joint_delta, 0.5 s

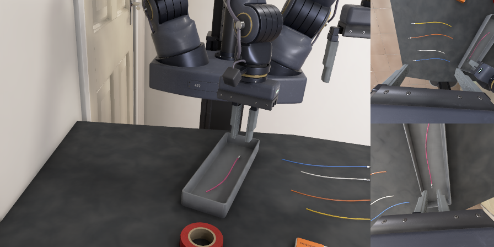R joints -34 57 -6 88 -17 47 64, 460 44 62, 0 0 -100, -35 -94 0, 20. L joints -4 25 -1 91 -21 66 12, 486 237 210, 0 0 -100, 0 -100 0, 110. Torso joints 538. Camera 1120 -8 378, -90 -9 -42, -13 99 6

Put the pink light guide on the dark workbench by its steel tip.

R507531497496496472497500
